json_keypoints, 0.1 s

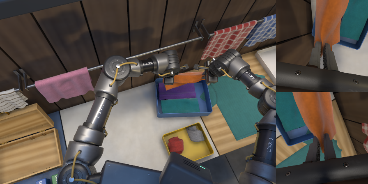R 692 -182 296, 29 7 -96, 93 22 29, 10. L 645 16 296, 31 -5 -95, -93 -22 -29, 8. Camera 82 76 1284, 41 8 -91, 19 -98 0
{"right": {"points": [657.7, -190.4, 411.0, 678.1, -185.6, 291.9, 705.8, -179.0, 300.6]}, "left": {"points": [607.3, 21.9, 409.8, 631.7, 12.7, 291.8, 657.8, 19.0, 300.0]}}

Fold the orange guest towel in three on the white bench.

{"right": {"points": [657.5, -190.6, 383.6, 680.1, -185.2, 265.2, 704.1, -179.6, 272.8]}, "left": {"points": [607.3, 21.7, 383.5, 633.3, 13.0, 266.0, 656.6, 18.5, 273.4]}}
